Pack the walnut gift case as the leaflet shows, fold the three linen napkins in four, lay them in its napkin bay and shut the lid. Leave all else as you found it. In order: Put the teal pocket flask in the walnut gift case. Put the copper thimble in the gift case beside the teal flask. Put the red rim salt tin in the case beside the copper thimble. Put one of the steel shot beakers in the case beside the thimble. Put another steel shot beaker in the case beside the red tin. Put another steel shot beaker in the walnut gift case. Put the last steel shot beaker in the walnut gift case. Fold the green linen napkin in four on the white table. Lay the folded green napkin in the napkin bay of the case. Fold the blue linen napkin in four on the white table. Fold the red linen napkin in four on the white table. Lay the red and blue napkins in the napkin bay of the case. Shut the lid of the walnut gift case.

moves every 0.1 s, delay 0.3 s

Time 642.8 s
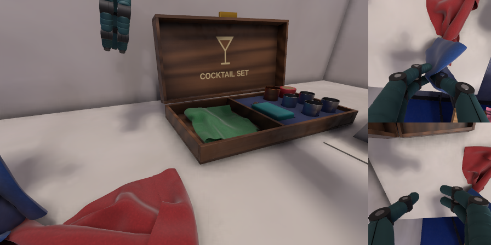C525 R470501333483598494532500405037t500472645i512526646m488527646e547443305 L445513280498600505536505407000t500508646i512496647m488496647e388448231 E480527

E611527
E588522
E554513
hold
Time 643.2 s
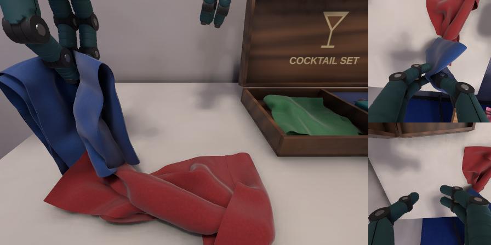C531 R512499340482598501496500400037t500472645i512526646m488527646e573441286 L470511300500600505500505400000t500508646i512496647m488496647e399446274 E506533

hold
hold
hold
hold
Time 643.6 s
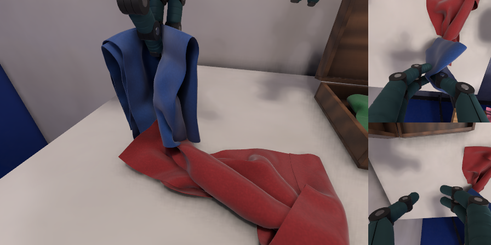C535 R545498333483598506466500406037t500472645i512526646m488527646e586440262 L492510307501600505470505405000t500508646i512496647m488496647e417445304 E517535

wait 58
L500503500498500500500
L500506501497500501500
L500509502496500501500
L501510502496500501500e505504502
L502511503495500502500e506504502
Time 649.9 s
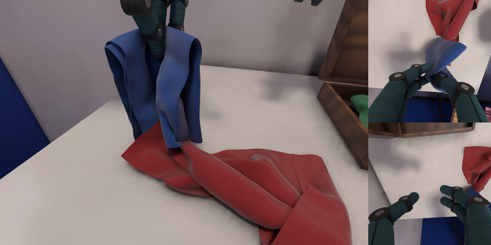C535 R546498332483598506465500406037t500472645i512526646m488527646e587440261 L493511307501600503469503405000t500508646i512496647m488496647e418446306 E517535

L502510505495500502500
L502510507495500502500
L502510507494500502500
L503509508494500502500
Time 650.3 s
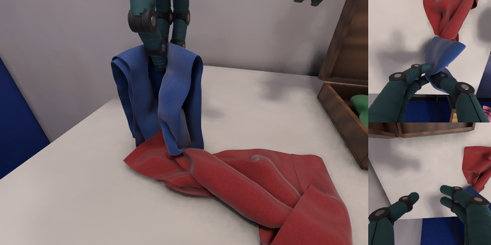C535 R546498332483598506465500406037t500472645i512526646m488527646e587440261 L494515309498600496469496405000t500508646i512496647m488496647e420448306 E517535

L503508510494500502500
L503509510494500502500
L503509511495500502500
L503509511495500502500
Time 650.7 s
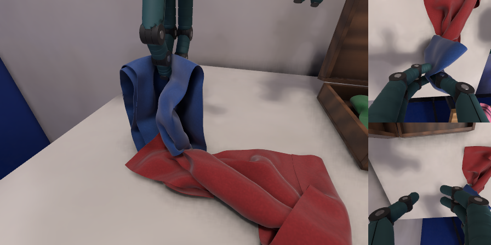C535 R546499332483598506465500406037t500472645i512526646m488527646e587440261 L495519312495599487469486406000t500508646i512496647m488496647e424452308 E517535

L504510512495500501500
L504510512496500501500
L504510511496500501500
L503509511496500502500
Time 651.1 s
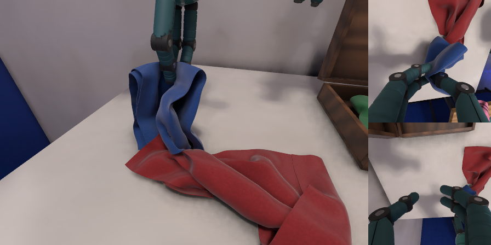C535 R546498332483598506465500406037t500472645i512526646m488527646e587440261 L496523317493597479469477408000t500507646i512496647m488496647e429456309 E517535

L503510512496500502500
L504510512497500501500
L504510511497500501500
L504509511497500501500
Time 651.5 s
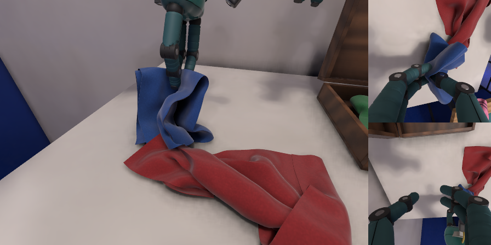C535 R546498332483598506465500406037t500472645i512526646m488527646e587440261 L498528322490596472470471409000t500507646i512496647m488496647e435461310 E517535

L504510511497500501500
L503510510497500501500
L503510509497500501500
L503510509498500501500
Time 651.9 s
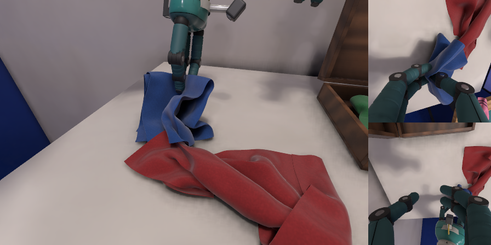C535 R546498332483598506465500406037t500472645i512526646m488527646e587440261 L499532326489594468470466411000t500507646i512496647m488496647e441465310 E517535

L503511508498500501500
L502511508
L502511507499500501500
L502509506499500501500
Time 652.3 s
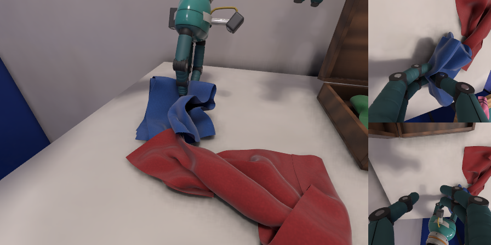C535 R546498332483598506465500406037t500472645i512526646m488527646e587440261 L501536330488592464471462412000t500507646i512496647m488496647e447469309 E517535

L501506504499500500500
L501503502
R500500500
hold
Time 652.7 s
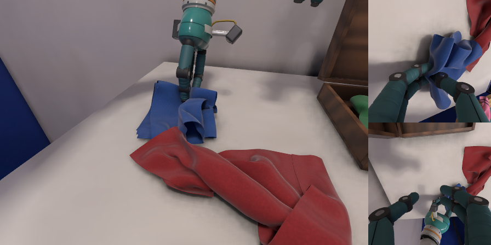C535 R546499332483598506465500406037t500472645i512526646m488527646e587440261 L501540332487591462471460413000t500507646i512496647m488496647e452472308 E517535

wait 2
L501500502501500500500t500479488i500516491m500517491
L502500504502500499500t500494495i500502496m500502496
L502500504504500499500t500512499i500485499m500485499
L502500504504500499500t500519501i500481500m500482500
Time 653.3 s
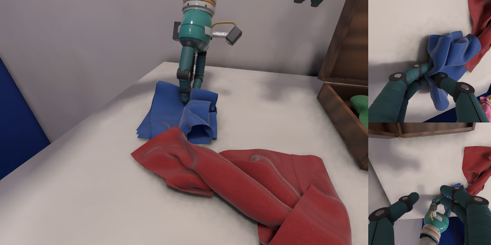C535 R546499332483598506465500406037t500472645i512526646m488527646e587440261 L501540333487592462471460413000t500507646i512496647m488496647e452472308 E517535

L502500504504500499500t500520502i500480501m500480501
L502500505504500499500t500510501i500489501m500489501
L502500505504500499500i500496500
L502500504504500498500m500499500e496494502
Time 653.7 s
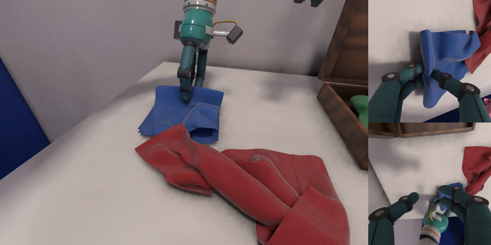C535 R546499332483598506465500406037t500472645i512526646m488527646e587440261 L502541335489594467471465411021t500520645i512482646m488482646e451472308 E517535

L502500503504500498500
L502500504503500499500
L502500505503500499500
L502500504504500499500
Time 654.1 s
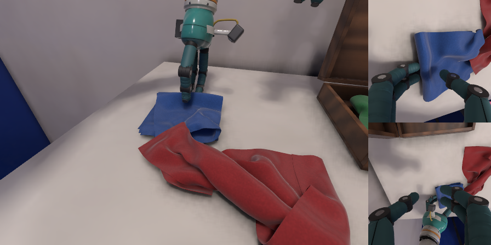C535 R546499332483598506465500406037t500472645i512526646m488527646e587440261 L503541337491596472470471409034t500526646i512475646m488475647e450470309 E517535

L502500504504500499500
L502500504504500498500
hold
hold
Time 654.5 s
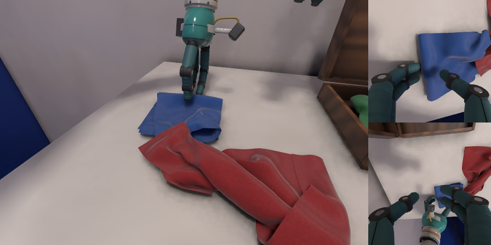C535 R546498332483598506465500406037t500472645i512526646m488527646e587440261 L504540338492597477470476408034t500526646i512475646m488475647e449469309 E517535

hold
E492507
E470523
E446542
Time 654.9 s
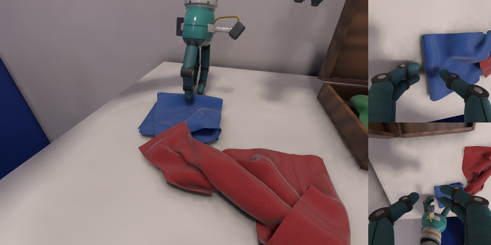C535 R546498332483598506465500406037t500472645i512526646m488527646e587440261 L505540339494598480469479407034t500526646i512475646m488475647e448468309 E517535

E433552
E443544
hold
hold
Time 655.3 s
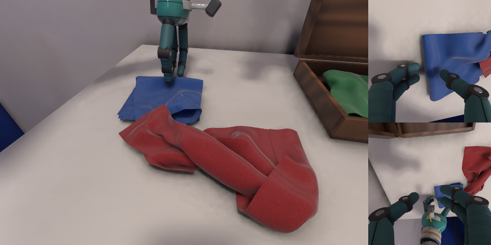C540 R536497335483598505474500403037t500472645i512526646m488527646e584439269 L495539338496598480479479405034t500526646i512475646m488475647e442467303 E507543

hold
hold
hold
hold
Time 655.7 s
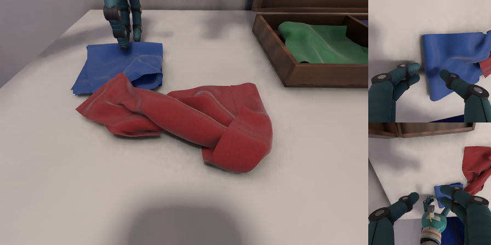C549 R516489345482598501494500400037t500472645i512526646m488527646e576430289 L475531340500598479498479402034t500526646i512475646m488475647e430459295 E500549

hold
R501502498 L499497500501500499500
R501503495500501499500 L498492499502500498500
R501506490500503499500 L497485499503499496500
R501508485500505499500 L495480498504499494500
R502511481500506498500 L492477497505500493500
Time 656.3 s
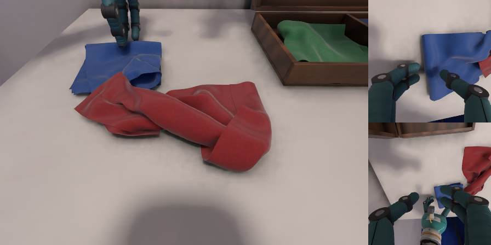C549 R516489345483598501494500400037t500472645i512526646m488527646e577430290 L474529340501598481498481402034t500526646i512475646m488475647e427458294 E500549

R502512478500506497500e511493495 L489476495505500491500
R503513476499507498500e510492494 L485477492505499489500
R504513473499508498500 L480480490504499488500
R504512472499508497500 L477482488503499487500
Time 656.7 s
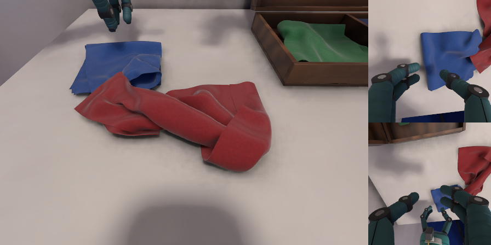C549 R517494337486599503486501401037t500472645i512526646m488527646e582428288 L471520339511599488497488401034t500526646i512475646m488475647e415453291 E500549

R504515470498508497500 L474488485502499486500e457498474
R504513470498509497500 L472489485502499486500
R505512469499509497500 L471488485501499486500
R505513470499508496500e504493496 L471489484501499486500
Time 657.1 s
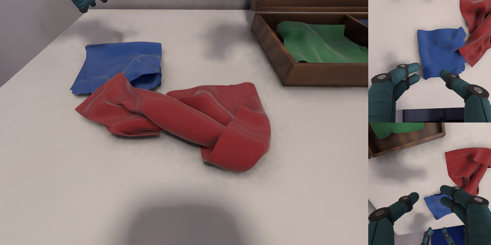C549 R519500325490599503474500404037t500472645i512526646m488527646e586426286 L462512334530595494497494400034t500526646i512475646m488475647e396451281 E500549

R504513470498508497500e501493497 L472489485501499486500
R504513471498508497500 L472490485501499486500
R504513472499508497500 L473490485501500486500
R504514475499507498500 L475492485501500487500
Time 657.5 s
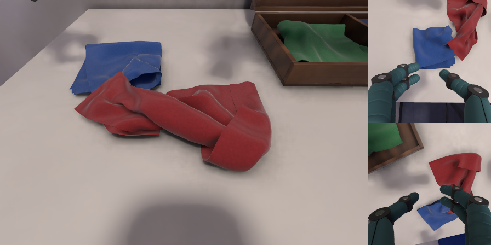C549 R520505312495600502461500408037t500472645i512526646m488527646e588423284 L450507327549587497498497400034t500526646i512475646m488475647e381451267 E500549

R503514478499506499500 L478494486501499488500
R503515482499505499500 L480496487500499488500
R502515484499504499500 L481497487500500489500
R501515486499504500500e496502502 L482498488500500490500
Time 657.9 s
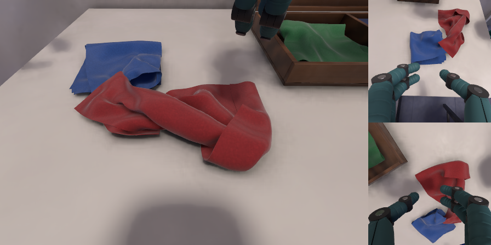C549 R522511301499600501452500413037t500472645i512526646m488527646e589423283 L440503321565576499498500400034t500526646i512475646m488475647e371451254 E500549

R501515487500503500500 L484499488499500491500
R501514488500503500500 L485500489499500491500
R501513490 L486500490500500492500
R500510492500502500500 L489499492500500494500
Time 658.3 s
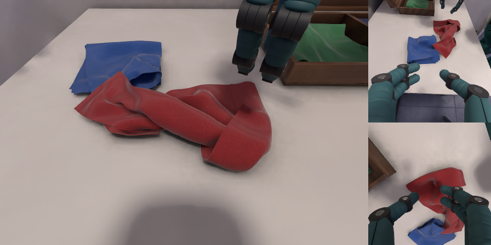C549 R523518294500600501447500415037t500472645i512526646m488527646e588424284 L432501316576565499499500400034t500526646i512475646m488475647e367451245 E500549

R500507495 L493500494499501496500
hold
L499500500500500499500
hold
